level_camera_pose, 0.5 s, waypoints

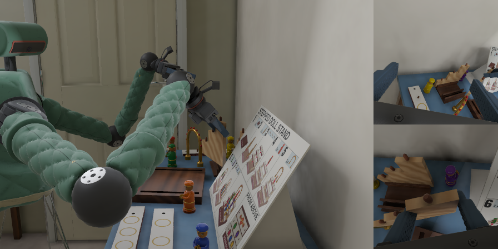R 108 285 1163, 62 75 22, 34 0 -94, 59. L -2 143 1602, 82 26 -51, -48 -15 -86, 110. Camera 468, 0 22 98, 100 1 0
R527571541562575522534500406059 L499536650582526449452485414110

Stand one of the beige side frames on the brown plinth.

R520571543549575543566500425046 L500536650582526449452485414110
